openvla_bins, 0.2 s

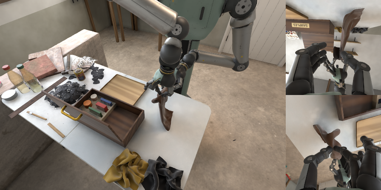R 88 -8 719, -4 59 80, -77 -54 35, 0, tips 0 -10 144, 23 77 145, 0 8 145, -23 78 145. L 136 -48 845, -61 71 -34, 77 45 -46, 38, tips 0 29 145, 23 -27 147, 0 -26 147, -23 -27 147. Base. Camera 729, -4 -67 -74

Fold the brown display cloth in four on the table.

128 128 128 128 128 128 0 128 128 128 128 128 128 128 128 128 128 128 128 126 131 126 128 128 128 67 128 127 128 128 129 128 128 129 128 128 129 128 128 128 128
